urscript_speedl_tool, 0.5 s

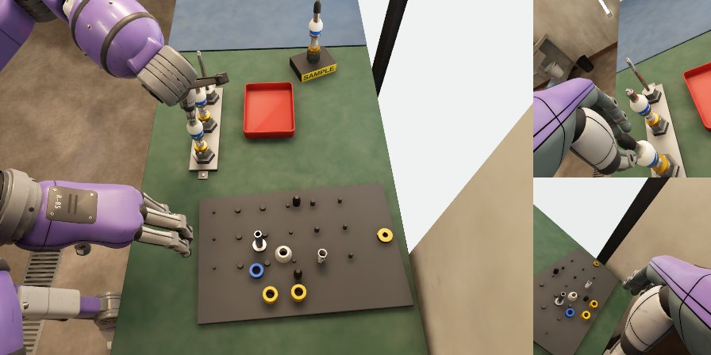R -175 424 171, 0 100 0, 98 0 18, 96, tips 15 -12 123, 21 106 124, 4 106 125, -13 107 122. L -187 617 536, 0 100 0, 33 0 -94, 24, tips 15 -27 125, 24 -66 125, 7 -66 125, -10 -40 66. Base. Camera 806, -3 86 51, 100 4 0

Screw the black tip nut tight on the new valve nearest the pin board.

speedl(in_tool([0.000, 0.000, 0.000, 0.00, 0.00, 0.00]), a=5) # right
rq_move(0) # right
set_thumb([0.000, 0.000, 0.000]) # right
set_index([0.000, 0.000, 0.000]) # right
set_middle([0.000, 0.000, 0.000]) # right
set_ring([0.000, 0.000, 0.000]) # right
speedl(in_tool([0.000, 0.000, 0.000, 0.00, 0.00, 0.00]), a=5) # left
rq_move(255) # left
set_thumb([-0.001, -0.016, 0.000]) # left
set_index([0.000, 0.011, 0.000]) # left
set_middle([0.001, 0.017, 0.000]) # left
set_ring([0.000, 0.000, 0.000]) # left
set_base([0.000, 0.000, 0.000])
